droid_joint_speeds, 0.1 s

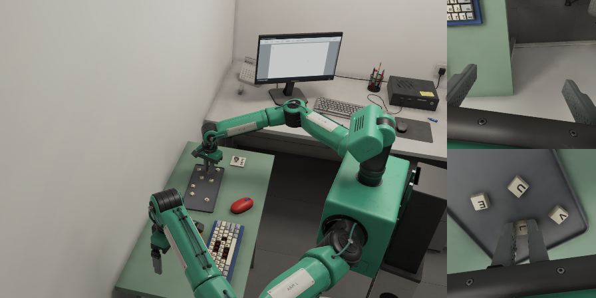R joints 88 32 -104 67 -86 76 -49, 731 -255 21, 0 0 -100, 99 -10 0, 15. L joints 112 70 -94 105 101 -104 35, 519 430 273, 0 0 -100, 0 100 0, 110. Torso joints 576. Base. Camera 34 1175 1317, 32 -74 -59, -90 -43 4

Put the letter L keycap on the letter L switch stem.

[0.08, 0.02, 0.03, 0.06, 0.02, 0.08, 0.03, 1.00, 0.00, 0.01, 0.00, 0.01, 0.00, 0.00, 0.00, 0.00, 0.000, 0.000, 0.000, 0.00]
